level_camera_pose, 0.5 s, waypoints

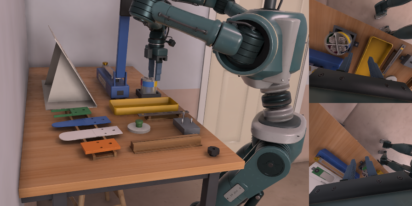R 37 198 1561, 1 100 1, 97 0 -22, 28. L 20 323 1302, 0 100 -1, 46 0 -89, 46. Base. Camera 438, 2 32 95, 100 -6 0
R509550640501600501597500478028 L505581576500600499546500411046 B500500500

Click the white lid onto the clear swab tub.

L501584529500600499509499400046
